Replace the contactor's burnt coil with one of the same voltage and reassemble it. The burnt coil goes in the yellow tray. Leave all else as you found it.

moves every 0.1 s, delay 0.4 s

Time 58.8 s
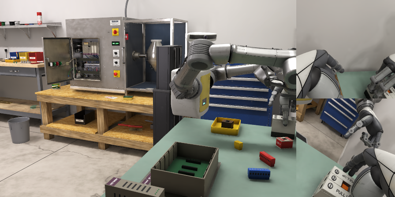C513 R636580510499600500546500589077t511505634i526598636m507598635r489544570e551516522 L652573542465562430411500545069t509507634i516391635m507453580r489457571e690542664

R487467501 L502491508
R491475501 L502493507
R495487502
R498495502
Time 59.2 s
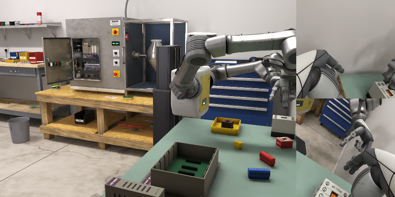C513 R633561510500600500546500589093t510497634i526607636m507606636r489544571e548512524 L654569546465562430411500545069t509507634i516391635m507453580r489457571e692539668

L500499501
hold
hold
hold
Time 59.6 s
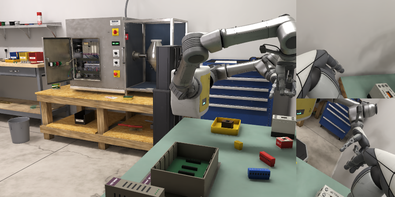C513 R629550510500600500546500589099t509494634i526608636m507609636r489544571e546510525 L655566549465562430411500545069t509507634i516391635m507453580r489457571e692538671

R500500502
hold
hold
hold
hold
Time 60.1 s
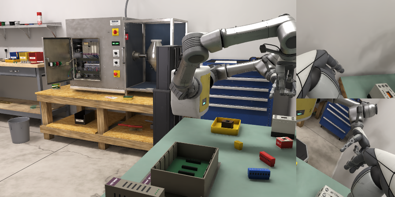C513 R629550510499600500546500589099t509494634i526608636m507609636r489544571e546510525 L655566548465562430411500545069t509507634i516391635m507453580r489457571e692538671

hold
hold
hold
hold
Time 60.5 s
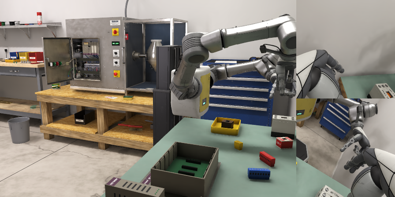C513 R629551510499600500546500589099t509494634i526608636m507609636r489544571e546510525 L655566548465562430411500545069t509507634i516391635m507453580r489457571e692538671

hold
hold
hold
hold
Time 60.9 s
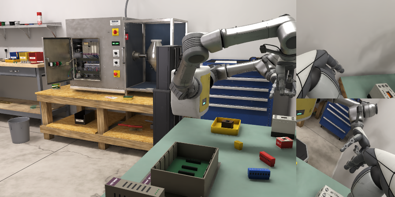C513 R629551510499600500546500589099t509494634i526608636m507609636r489544571e546510525 L655566548465562430411500545069t509507634i516391635m507453580r489457571e692538671

done
